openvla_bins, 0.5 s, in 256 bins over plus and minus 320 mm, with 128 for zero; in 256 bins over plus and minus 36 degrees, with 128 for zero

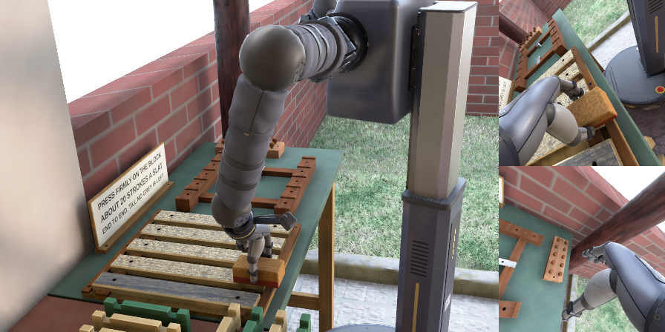R 134 -293 1701, 5 92 39, -83 -18 52, 96, tips 15 -12 123, 21 106 124, 4 106 125, -13 107 122, -28 104 102. L 20 214 1154, 4 92 40, -29 39 -87, 48, tips 14 -14 124, 24 -77 125, 7 -77 125, -10 -43 56, -22 -42 51. Base. Camera 691, -5 -92 -39

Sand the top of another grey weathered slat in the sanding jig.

128 128 128 128 128 128 255 128 128 128 128 128 128 128 128 128 128 128 128 128 128 128 47 123 153 128 128 128 86 128 128 128 128 128 128 128 128 128 128 128 128 128 128 128 128 128 128
